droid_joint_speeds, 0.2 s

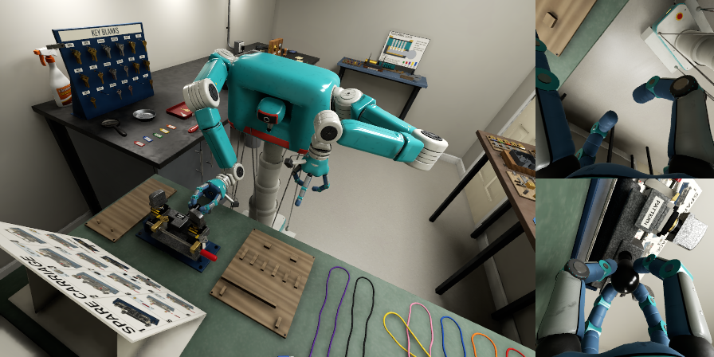R joints 98 -1 -135 87 -163 94 -8, 554 -18 70, 100 2 0, 1 -33 94, 28, tips 0 -20 123, 21 0 123, 0 21 123, -21 0 123. L joints 68 71 -53 124 -84 97 -22, 373 271 170, 1 0 -100, 0 -100 0, 27, tips 0 20 111, 95 0 110, 0 -20 111, -96 0 109. Torso joints 505. Base. Camera 964 349 661, -72 -26 -64, -44 89 14

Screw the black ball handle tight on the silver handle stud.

[-0.01, -0.01, 0.01, -0.01, -0.02, 0.03, 0.04, 0.90, 0.000, -0.015, 0.001, -0.017, 0.000, 0.000, 0.000, 0.008, 0.001, -0.006, 0.000, 0.001, 0.00, 0.00, 0.00, 0.00, 0.00, 0.00, 0.00, 0.79, 0.000, 0.000, 0.000, 0.000, 0.000, 0.000, 0.000, 0.000, 0.000, 0.000, 0.000, 0.000, 0.000, 0.000, 0.000, 0.00]
